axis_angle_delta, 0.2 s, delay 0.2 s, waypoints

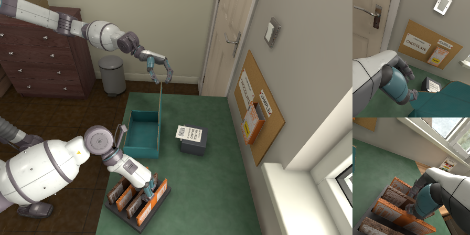R 797 -314 838, 9 -6 -99, 85 -52 11, 16, tips 22 40 153, 30 77 155, 6 77 155. L 837 195 953, 29 -77 -57, -94 -35 0, 31, tips 22 -32 153, 30 -83 154, 6 -83 155. Base. Camera 874 -661 1570, 4 70 -71, 100 1 7

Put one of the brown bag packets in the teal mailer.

right position: 0.1 0.0 -0.1; gripper: 0.5; thumb: 0.0 0.6 0.0; index: 0.0 -0.5 0.0; middle: 0.0 -0.6 0.0
left position: 0.0 0.1 -0.1; rotation: 0.47 -0.26 0.84 0.2; thumb: 0.0 0.1 0.0; middle: 0.0 0.1 0.0
base: 0.0 0.1 0.0
